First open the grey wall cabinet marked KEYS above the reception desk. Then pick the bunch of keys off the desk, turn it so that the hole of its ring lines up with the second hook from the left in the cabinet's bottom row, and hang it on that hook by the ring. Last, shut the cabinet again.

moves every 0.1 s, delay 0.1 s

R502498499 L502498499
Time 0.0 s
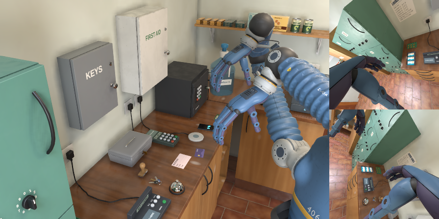C528 R563609506500600500406500467116t515473639i523611642m506611642r489611637e620615617 L553618437500600500594500533116t515527639i523389642m506389642r489389637e618597332

R502496499 L502495499e490503501
R503489499e502492501 L503489499e478507499
R503481499e504483501 L502481499e471505500
R502474499e504478501 L502475499e471500502
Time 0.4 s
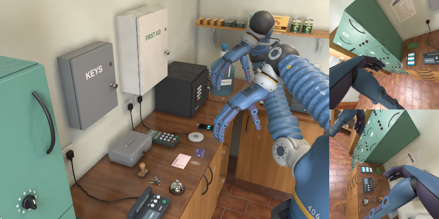C528 R563605506500600500406500467116t515473639i523611642m506611642r489611637e621611616 L553614437500600500594500533116t515527639i523389642m506389642r489389637e611599332

R502472499e502477500 L502473499e474496504
R502476499e501479501 L502477499e478495504
R502479499e500481502 L502480499e482494503
R501480499e500481502 L502481500e483493503
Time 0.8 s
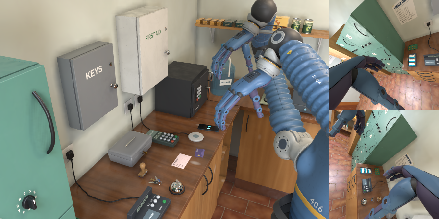C528 R563596506500600500406500467116t515473639i523611642m506611642r489611637e622603616 L553605437500600500594500533116t515527639i523389642m506389642r489389637e604598332

R501481499e499481502 L501481499e481495504
R501485499e499483504 L501485499e480497503
R501492498e498491504 L501492499e486499502
hold
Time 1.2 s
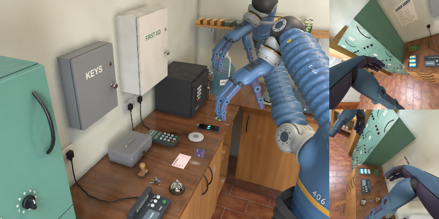C528 R562589506500600500406500467116t515473639i523611642m506611642r489611637e623594616 L553598437500600500594500533116t515527639i523389642m506389642r489388637e597595333

hold
L503498499
hold
hold
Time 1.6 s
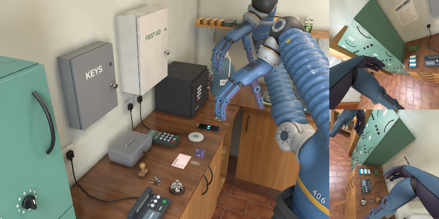C528 R562589506500600500406500467116t515473639i523611642m506611642r489611637e623593616 L553598437500600500594500533116t515527639i523389642m506389642r489388637e596595333

R501498501499502500500t500503501i500497500m500497500r500497500
R498500503498505500500t500506502i500493500m500493500r500493500
R495501507496508500500t500508502i500491500m500491500r500491500
R492502510495511500500t500509501i500490500m500490500r500490500
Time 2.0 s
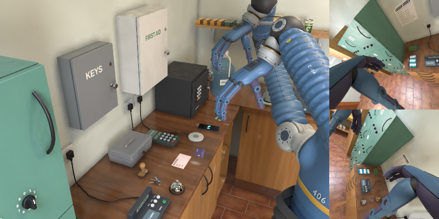C528 R561590508500600496404499473109t515479641i523604642m506604642r490605637e623595618 L553598437500600500594500533116t515527639i523389642m506389642r489389637e596595333

R490503512493515500500t500509502i500490500m500490500r500490500
R488504513492517500500t500508502i500490500m500489500r500490500
R488505514492518500500t500511501i500490500m500489500r500490500
R487505514493518500500t500508499i500490500m500490500r500489500
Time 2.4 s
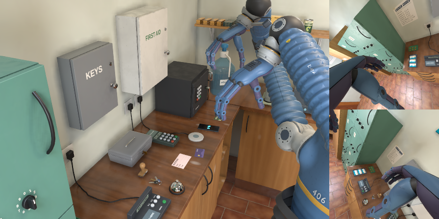C528 R556592513499599487400498494088t515489643i523592642m506592642r490593637e624598620 L553598437500600500594500533116t515527639i523389642m506389642r489389637e596595333

R487504514492517500500i500495500m500495500r500495500
R488504514492517500500t500504500i500496500m500496500r500496500
R488505515492518499500t500503501m500499500
R488505515492518499500t500512503i499491499m500495499
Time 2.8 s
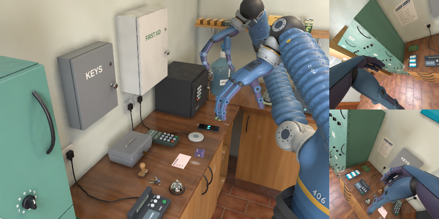C528 R549595519495597475402500520073t515495643i523584642m506584642r490585637e626601623 L553598437500600500594500533116t515527639i523389642m506389642r489388637e596595333

R488505514492518500500t500496498i500499500m500499500
R488505514493518500500t500497496i500502500
R488505513493518500500t500500497
R488505513492518500500t500506503i500495500m500497500
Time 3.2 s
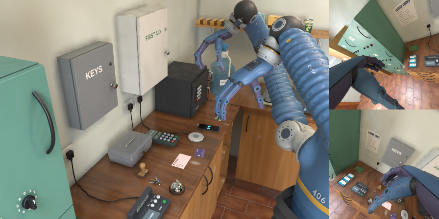C528 R542598525487593465412506548070t515497642i523583642m506582642r490584637e629604625 L553598437500600500594500533116t515527639i523389642m506389642r489389637e596595333

R488505514492518500500t499500500i500501500m500501500
R488505514492517500500t500501500i500501500m500501500
R488505514492517500500t500512501i500495499m500498499
R488505514493518499500t501526503i499486498m500493498
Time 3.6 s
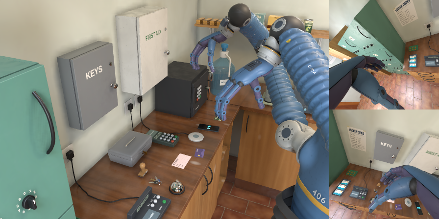C528 R536600531479588459425513565067t515500643i523582642m506582642r490584637e630606626 L553598437500600500594500533116t515527639i523389642m506389642r489388637e596595333

R488505513493518499500t500497499i500503500m500501500
R489505512492518500500
R489505512492518500500
R489505513492518500500
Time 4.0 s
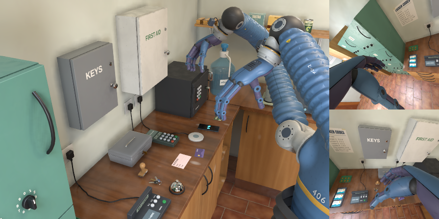C528 R529603537467583455448524582066t515501643i523583642m506582642r490584637e632606626 L553598437500600500594500533116t515527639i523389642m506389642r489389637e596595333

R488505513492518500500
R488505513492518499500
R488505513492518499500
R489505512492518500500
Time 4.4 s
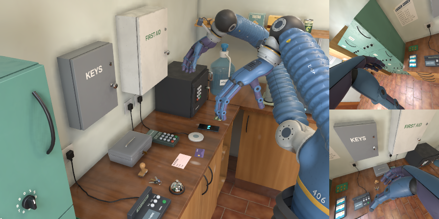C528 R523606543457578455468533589068t515500643i523583642m506583642r490584637e633605625 L553598437500600500594500533116t515527639i523389642m506389642r489388637e596595333

R489505512492518500500
R488505512492517500500
R488505512492517499500
R488505512492518499500
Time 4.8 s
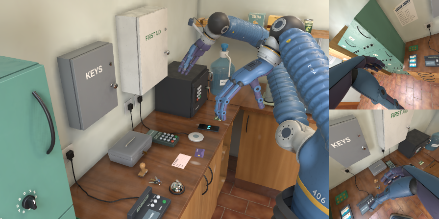C528 R516609549445573459495546589068t515500643i523583642m506583642r490584637e633602624 L553598437500600500594500533116t515527639i523389642m506389642r489389637e596595333

R488505512493518499500
R488505512492518500500
R487505513492518500500
R486507514492517501500
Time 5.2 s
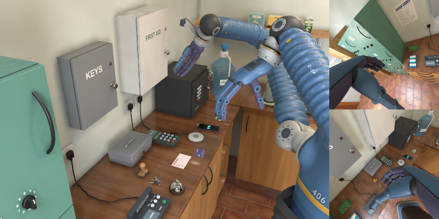C528 R509612555436569466518556581068t515500643i523583642m506583642r490584637e633599622 L553598437500600500594500533116t515527639i523389642m506389642r489389637e596595333

R483510517492516502500
R478514521491516504500
R473518527491515506500
R470521530491514507500
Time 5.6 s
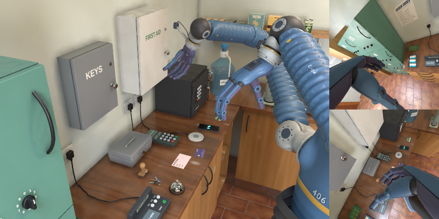C528 R500617563427562473531566568068t515500643i523583642m506583642r490584637e631600622 L553598437500600500594500533116t515527639i523389642m506389642r489389637e596595333

R468523532491513508500
R467523532492513509500
R468523531492513509500
R468523531492513509500
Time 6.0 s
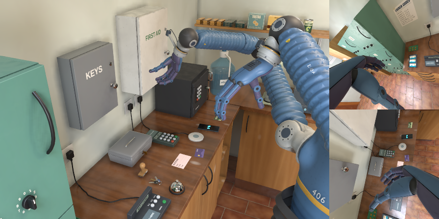C528 R483628580414548482534579550068t515500643i523583642m506583642r490584637e625612629 L553598437500600500594500533116t515527639i523389642m506389642r489389637e596595333

R467523531491513509500
R466524531491514509500
R466524532491514509500
R466523531492513509500
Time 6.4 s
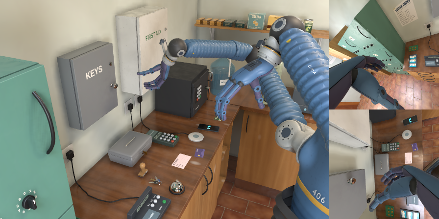C528 R469637592407537492532588535068t515500643i523583642m506583642r490584637e620619632 L553598437500600500594500533116t515527639i523389642m506389642r489389637e596595333

R466521529492512508500
R465520525493511507500
R467516519495508505500
R472512513497505504500
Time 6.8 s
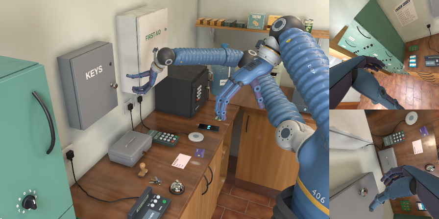C528 R452648606404526505527595518068t515500643i523583642m506583642r490584637e609630634 L553598437500600500594500533116t515527639i523389642m506389642r489389637e596595333

R480506507
R488501502500501501500
R495498499
R500497499
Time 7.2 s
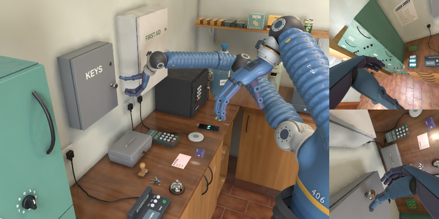C528 R445650608403525507526595517068t515500643i523583642m506583642r490584637e604633634 L553598437500600500594500533116t515527639i523389642m506389642r489388637e597595333

hold
hold
hold
hold
hold
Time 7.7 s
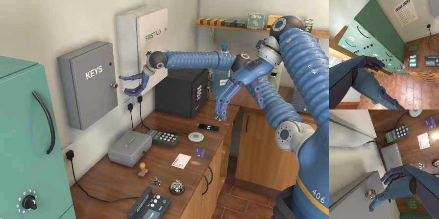C528 R445650608403525507525595517068t515500643i523583642m506583642r490584637e603633634 L553598437500600500594500533116t515527639i523389642m506389642r489389637e597595333

R503496499
R504495499
hold
hold
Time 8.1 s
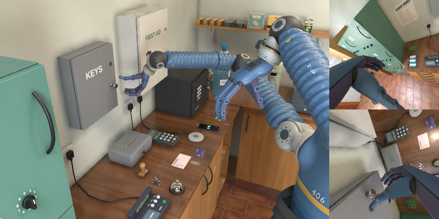C528 R445650608403525507525595517068t515500643i523583642m506583642r490584637e604632634 L553598437500600500594500533116t515527639i523389642m506389642r489389637e597595333

hold
hold
R493502499500501501500t500503500i500497500m500497500r500497500
R483506500t500504500i500495500m500495500r500495500
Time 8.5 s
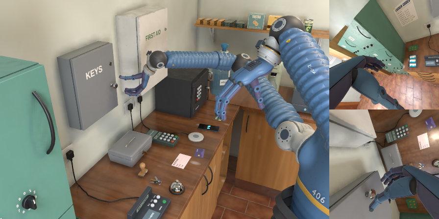C528 R445650608403524507525595517068t515500643i523583642m506582642r490584637e604632634 L553598437500600500594500533116t515527639i523389642m506389642r489388637e596595333

R479508500t500505500r500495500
R479506501t500505500i500496500m500495500r500495500
R484502501t500505500i500495500m500495500r500495500
R489500500t500505500m500495500r500495500
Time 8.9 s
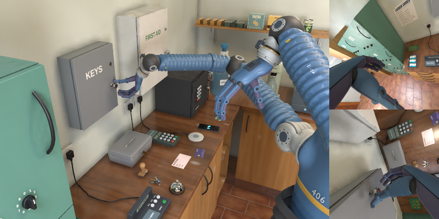C528 R435654609403524508525595516053t515508644i523577642m506576642r490577637e596634632 L552598437500600500594500533116t515527639i523389642m506389642r489389637e596595333

R494498499t499500500i500496500m500495500r500495500
R496499500i500496500m500495500r500495500
R497500500i500496500m500495500r500495500
Ri500496500m500496500r500495500
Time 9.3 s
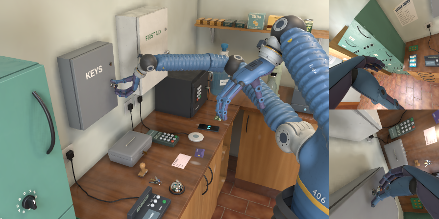C528 R433653609403523508524596516046t515509644i523571642m506569642r490570637e593633630 L553598437500600500594500533116t515527639i523389642m506389642r489389637e597595333

Ri500496500m500496500r500495500
Rt501500500i500496500m500496500r500495500
R501500499i500496500m500496500r500495500
Ri500496500m500496500r500495500
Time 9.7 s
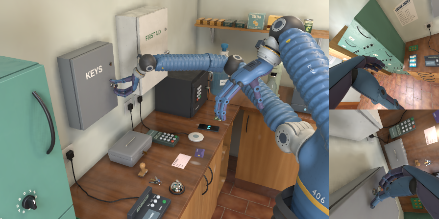C528 R432653609403524508525596516043t515506644i523565642m506563642r490563637e593633630 L553598437500600500594500533116t515527639i523389642m506389642r489388637e596595333

Rt499500500i500496500m500496500r500495500
Rt499500500i500496500m500495500r500495500
Ri500496500m500501500r500495500
Ri500496500m500501500r500495500
